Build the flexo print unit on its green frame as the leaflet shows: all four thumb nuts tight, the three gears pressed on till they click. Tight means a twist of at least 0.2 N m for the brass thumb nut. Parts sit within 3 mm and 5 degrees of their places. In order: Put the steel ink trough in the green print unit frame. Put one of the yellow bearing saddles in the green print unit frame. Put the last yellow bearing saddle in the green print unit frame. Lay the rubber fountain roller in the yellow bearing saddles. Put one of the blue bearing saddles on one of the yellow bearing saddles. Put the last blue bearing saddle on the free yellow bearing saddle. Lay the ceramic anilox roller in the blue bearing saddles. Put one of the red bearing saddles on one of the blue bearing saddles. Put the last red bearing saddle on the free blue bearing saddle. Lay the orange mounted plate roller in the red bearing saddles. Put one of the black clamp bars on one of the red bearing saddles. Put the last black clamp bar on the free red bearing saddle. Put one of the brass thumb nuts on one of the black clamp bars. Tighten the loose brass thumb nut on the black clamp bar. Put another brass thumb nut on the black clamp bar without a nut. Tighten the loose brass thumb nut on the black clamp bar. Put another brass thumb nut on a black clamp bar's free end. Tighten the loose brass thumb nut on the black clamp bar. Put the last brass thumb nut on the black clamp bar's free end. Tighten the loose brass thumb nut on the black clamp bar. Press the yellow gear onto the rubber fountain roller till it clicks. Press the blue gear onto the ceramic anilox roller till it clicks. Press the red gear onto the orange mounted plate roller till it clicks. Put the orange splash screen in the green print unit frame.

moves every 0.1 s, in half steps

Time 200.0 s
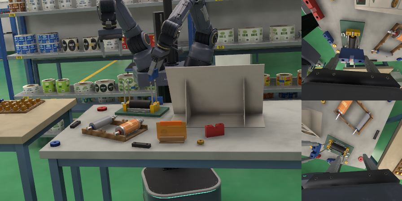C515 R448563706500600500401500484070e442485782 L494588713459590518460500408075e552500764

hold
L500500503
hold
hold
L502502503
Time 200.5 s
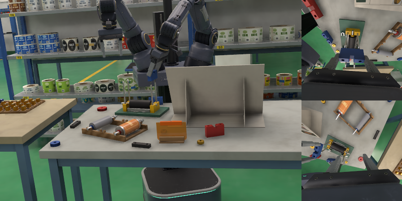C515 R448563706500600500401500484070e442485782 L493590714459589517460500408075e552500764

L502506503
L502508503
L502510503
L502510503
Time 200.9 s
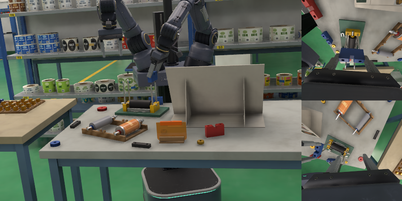C515 R448563706500600500401500484070e442485782 L493592714459589517460500408075e552501763

hold
hold
hold
L501522502
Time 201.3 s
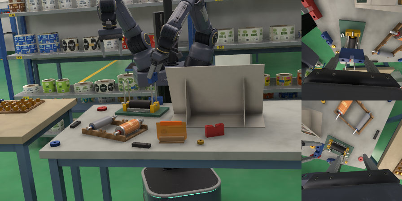C515 R448563706500600500401500484070e442485782 L493593714459589517460499408075e551501763

L501548502
L501572502
L503580500
L502580503
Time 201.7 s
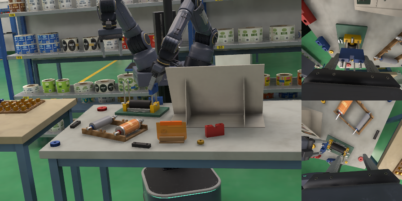C515 R448563706500600500401500484070e442485782 L493609714459589518460500408075e550507758

L502574503
L502558503
L501538502
L503516500
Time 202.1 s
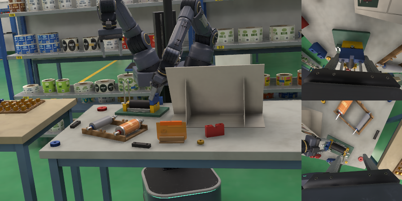C515 R448563706500600500401500484070e442485782 L493620714459589518460500408075e548514753

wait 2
L502498503
hold
L501498502500500500514
L501498502500500500513
hold
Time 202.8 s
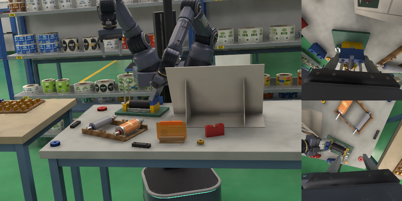C515 R448563706500600500401500484070e442485782 L493620714459589517461500408075e548515753

hold
hold
hold
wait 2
R520516520506502501500 L518472502499502498500
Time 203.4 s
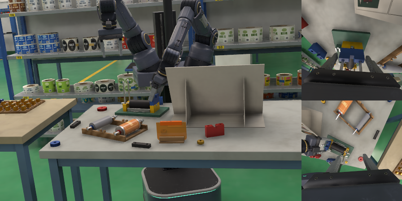C515 R448563706500600500401500484070e442485782 L493620714459589517461500408088e548515753

R538536539511504502500 L542448500499506498500
R558554557514508502500 L575442508497512495500
R572566569518510502500e497506485 L606450517496520491500
R576572576521508502500 L621452524496526491500
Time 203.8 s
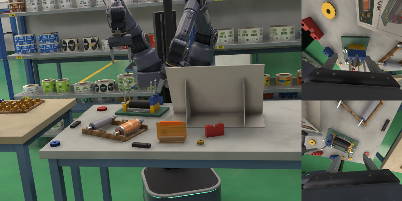C515 R459574717499599511401500489070e443485780 L508609715464591519452499412088e556505758

R574574575521508502500 L626454525495526489500
R578574577521510502500 L632452526495526489500
R578574577523510501500 L632452526495528489500
R578572577523508501500 L631452524493528490500
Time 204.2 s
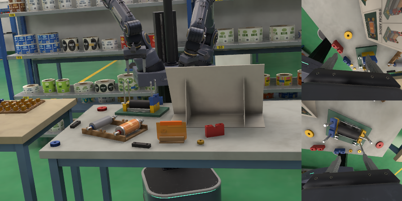C515 R475591733498596527400499495070e444488771 L535599720474594520436499423088e570494766

R576572576522508499500 L631452524492528489500
R573578571519510499500 L629452526490528490500
R564584562519508499526 L628454524491526491500
R547588548513506498500 L630452523491526491500
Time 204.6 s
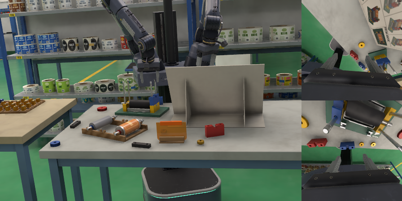C515 R491608747500591542400499502070e448496754 L562589725484597518422499437088e583486777

R529586531507504500500e520562424 L630452523491528491500
R513568515 L628452524491528491500
R505548506502500499500 L630450523490528493500
R501524502 L630450523490526493500
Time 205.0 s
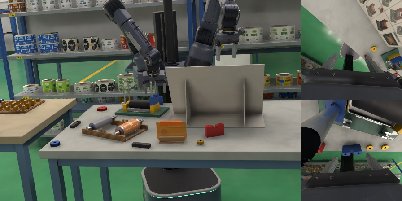C515 R495623751501589546400499503096e452507741 L590579729492599513411499454088e594482790

R501508502 L630452523488526494500
L630452523488528494500
L623454520488526494500
L607458519489522495500
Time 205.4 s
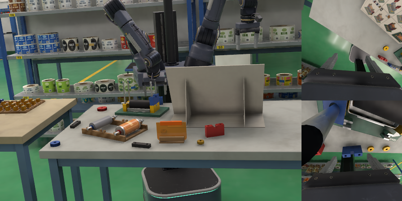C515 R495624751501589546400500503096e452508740 L617569733498600505404499473088e601481801

L592462515492520496482
L565474512493514497500
L539484509496508498500
L518492504499504498500
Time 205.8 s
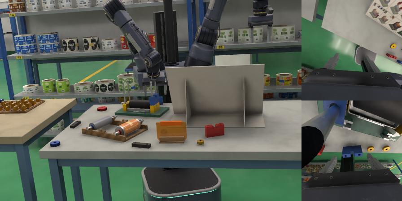C515 R495624751501589546400500503096e452508740 L632563736500600500401500483073e604481805

L504496502
hold
hold
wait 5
L497500502
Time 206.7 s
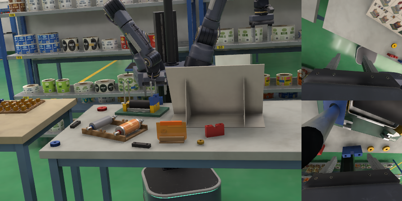C515 R495624751501589545400500503096e452508740 L633563736500600500401500484070e604481805

hold
L498498501
hold
R498502504500500500492
R498520514
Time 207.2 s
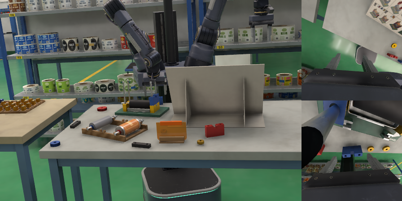C515 R495625752501589546400500503096e452508740 L633563736500600500401500484070e604481805

R497540524499500498500
R497544527
R498534521
R499518513
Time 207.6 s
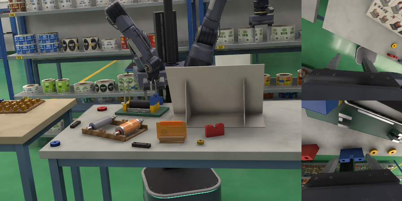C515 R495633756502589545400500503088e454513736 L633563736500600500401500484070e604481805

hold
hold
R498500501500500500460
R498500501500500500460
R498500501500500500460
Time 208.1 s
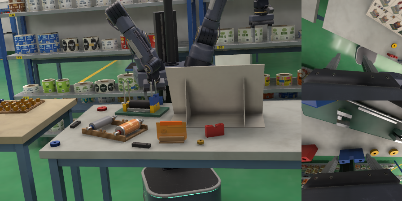C515 R495634756502589545400500503088e455514735 L633563736500600500401500484070e604481805

hold
R500500503500500500460
R500500503500500500490
R500500503500500500490
R500500503500500500490
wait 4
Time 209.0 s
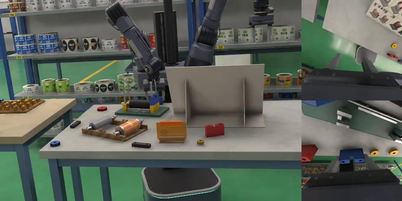C515 R495634757502589545400500503075e455514735 L633563736500600500401500484070e604481805

R495472496500496500500
R486442490500488500500
R469420478500470500500
R454410464500452500500
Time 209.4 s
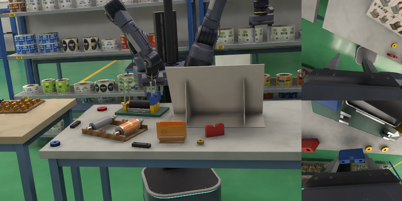C515 R491623754497589545400500492075e452506742 L633563736500600500401500484070e604481805

R443404452500440500500
R441404449500438500500
R441406449501438502500e484462553
R442410450501438502500e485470550
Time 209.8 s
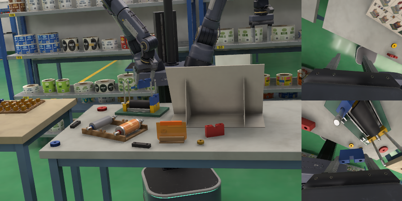C515 R479603743478589539413501450075e448496755 L633563736500600500401500484070e604481805

R441422449500438503500e487474544
R444438449498440501500
R448456451500444500500
R456474460501454502500
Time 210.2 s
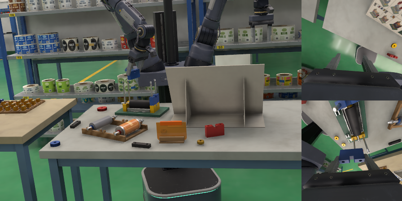C515 R467589732464590526444501417075e445491764 L633563736500600500401500484070e604481805

R466488470500466503500
R478494479498476501500
R489496491500486500500
R496498498
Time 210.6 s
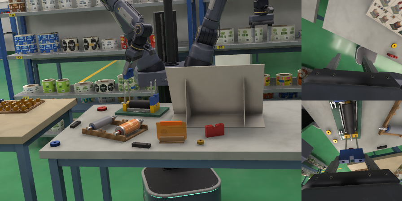C515 R462588727458589518460501408075e445490765 L633563736500600500401500484070e604481805

hold
hold
hold
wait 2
R489500508
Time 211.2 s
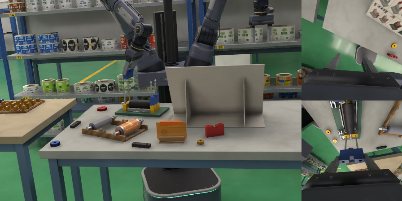C515 R462588727458589518461501408075e445491765 L633563736500600500401500484070e604481805

R478502514
R477506512
R484510509
R492508506
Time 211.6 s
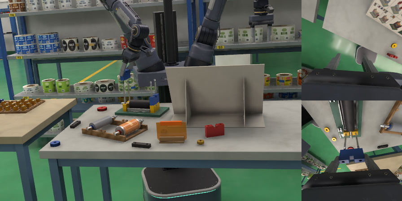C515 R458590729459589518461501408075e443490767 L633563736500600500401500484070e604481805

hold
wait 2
R498502501497500500500
R498508501
R500510503
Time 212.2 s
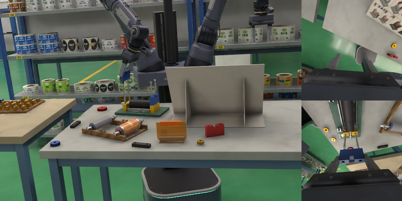C515 R458591729459589517461500408075e443490767 L633563736500600500401500484070e604481805

R501510502
R501506502
hold
hold
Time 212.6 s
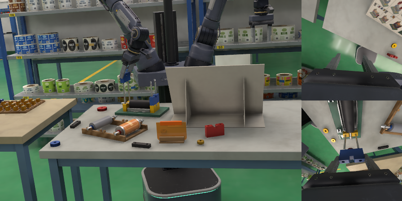C515 R458592729459589517461500408075e443491766 L633563736500600500401500484070e604481805

R498522501
R498550501
R498572501
R498582501
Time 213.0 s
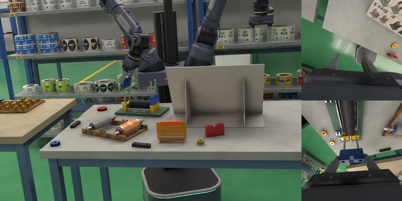C515 R458602729459589518461500408075e443495759 L633563736500600500401500484070e604481805

R500580503e495548442
R500574503
R500556503
R500538503
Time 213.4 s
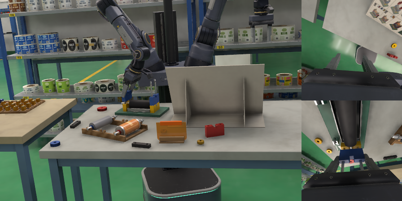C515 R458618729459589517461500408075e443504748 L633563736500600500401500484070e604481805

R500520503
hold
hold
R500498503 L500498503
hold
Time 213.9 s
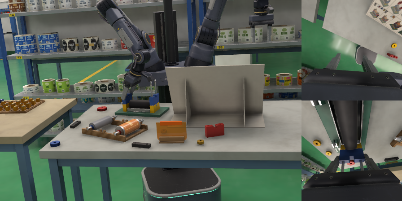C515 R458620729459589517461500408075e443506747 L633563736500600500401500484070e604481805

hold
hold
R498500501500500500514
R498500501500500500513
hold
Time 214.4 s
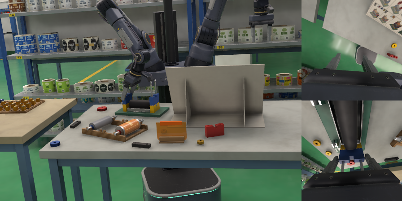C515 R457620729459589517461500408090e443506747 L633563736500600500401500484070e604481805

hold
R501498502
hold
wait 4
R510472493500504500500
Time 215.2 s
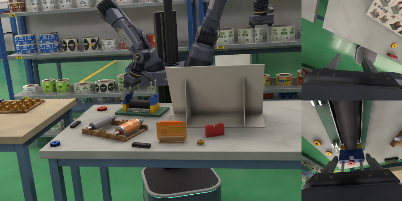C515 R458620729459589517461500408088e443506747 L633563736500600500401500484070e604481805

R523446481499512498500
R534438458497530492500
R541440436495548489500
R544442424491558487500
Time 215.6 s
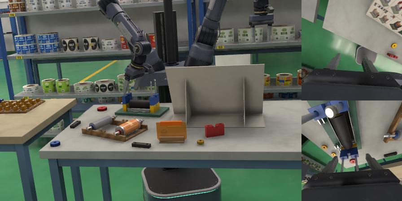C515 R464608720467591523442500418088e444502750 L633563736500600500401500484070e604481805

R544446421489560488500
R536454423487560489500
R524462424487560492468e501516484
R505476425485562493500
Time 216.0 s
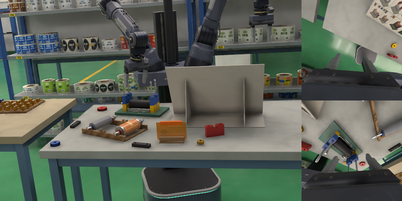C515 R472598703486596525412500452088e446504747 L633563736500600500401500484070e604481805

R485494427485560493500
R463512428484560494500
R445528434483560497500
R424544442483558500500
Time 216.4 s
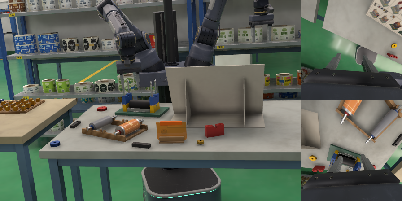C515 R465600687499598518400500496056e443509744 L633563736500600500401500484070e604481805

R410558446484554502500
R400564446485554503500
R402564450485552503500
R410558456486546505500
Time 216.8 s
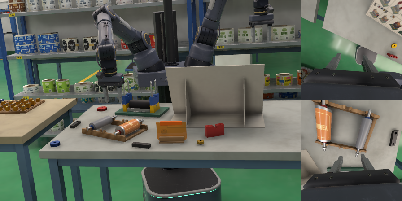C515 R445613675503600507407500536056e438518740 L633563736500600500401500484070e604481805

R419552462489540505500e478550484
R440538472492530506500e485542486
R460526482494520505500
R481510491497510502500
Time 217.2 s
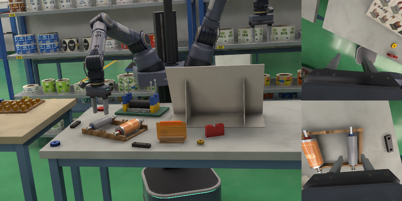C515 R431622669501600501418500557056e435526737 L633563736500600500401500484070e604481805

R494502499
R500498503498500501500
hold
R501498502
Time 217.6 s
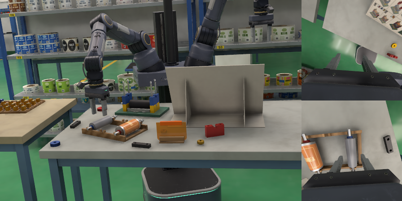C515 R430623668500600500419500558056e434526737 L633563736500600500401500484070e604481805

hold
hold
hold
R502526503500500500496
R504554502
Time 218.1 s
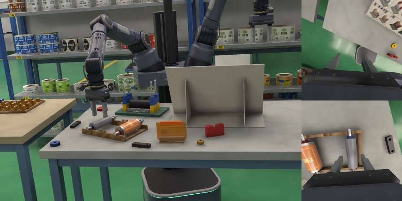C515 R431627668500600500419500558056e434528737 L633563736500600500401500484070e604481805

R504558502
R501544502500498500500
R500524503
R500506503500500500500
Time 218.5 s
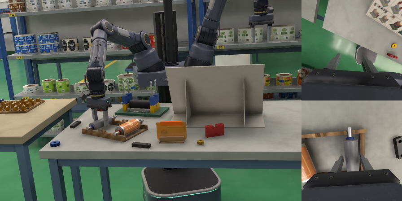C515 R431635668500600500418500558052e435534734 L633563736500600500401500484070e604481805

hold
R501498502500500500460
R501498502500500500460
R501498502500500500460
hold
R500498503500500500460
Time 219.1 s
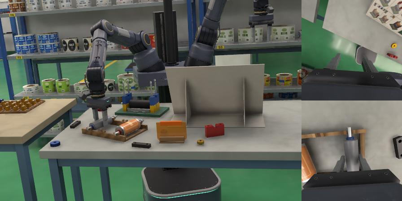C515 R431635668500600501418500558040e435534734 L633563736500600500401500484070e604481805

R501498502500500500460
hold
hold
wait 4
R502470503
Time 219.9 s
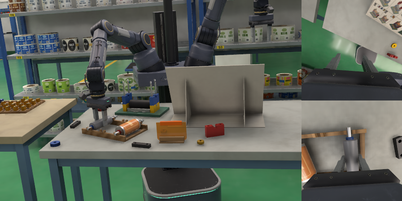C515 R431635668500600501418500558040e435534734 L633563736500600500401500484070e604481805

R506442508500494500500
R519426523497476500500
R537428545500458500500
R548432559500446500500
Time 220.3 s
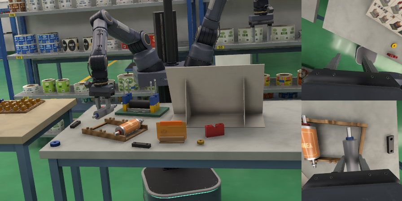C515 R437621675500600500408500539040e434522740 L633563736500600500401500484070e604481805

R555430566500438500500e495430551
R559430571500436500500
R559430571500434500500
R556432568502436499500
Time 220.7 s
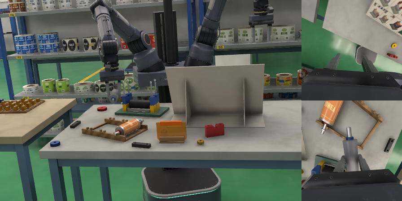C515 R449607689500600500400500492040e434507752 L633563736500600500401500484070e604481805

R556432568502434499500
R559432568500434500500
R557434570500436500500
R557444570502436499500
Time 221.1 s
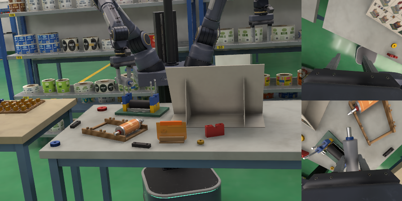C515 R461594704500600500416500446040e436495765 L633563736500600500401500484070e604481805

R557458570502434499500
R558478567500434500500
R554496565500438500500
R544526555500450500500e496502498
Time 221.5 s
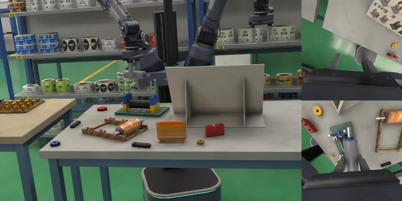C515 R473591717500600500449500414040e439489773 L633563736500600500401500484070e604481805

R534554540500462500500
R518580522502480499500
R506590508
R501574504
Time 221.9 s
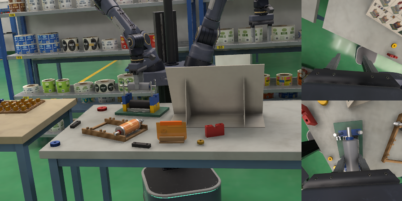C515 R476609721500600501461501408040e437496763 L633563736500600500401500484070e604480805

R501548504
R500522503
L500498503
hold
hold
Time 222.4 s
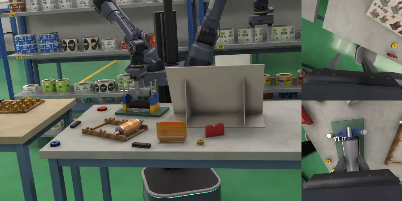C515 R476614721500600500461500408040e437499759 L633563736500600500401500484070e604480805

R500496503
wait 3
R500498503
R497500502498498501500
R497504502
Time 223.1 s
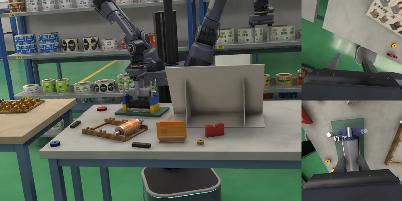C515 R476615721500600500461500408040e437499759 L633563736500600500401500484070e604480805

R500506503
R500506503
R500506503
R500508503
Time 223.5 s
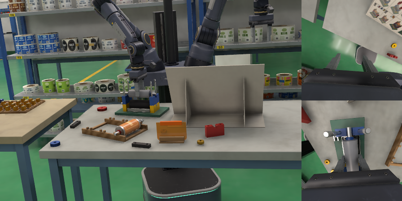C515 R475617722500600500461500408040e437500757 L633563736500600500401500484070e604480805

R500508503
R500508503
R501506502
R500506500
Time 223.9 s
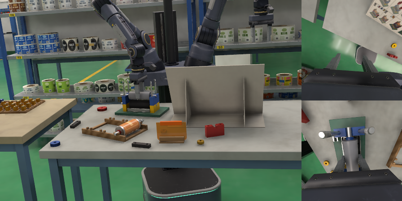C515 R476620722500600500461500408040e437501755 L633563736500600500401500484070e604480805

R498502501
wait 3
R501500502500500500515
R501500502500500500511
hold
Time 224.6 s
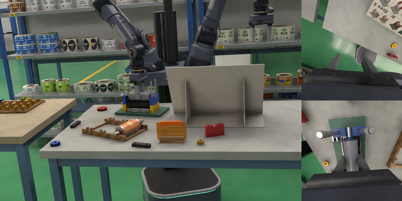C515 R475620721499600500461499408042e437502755 L633563736500600500401500484070e604480805

hold
hold
hold
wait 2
R500472503500502500500
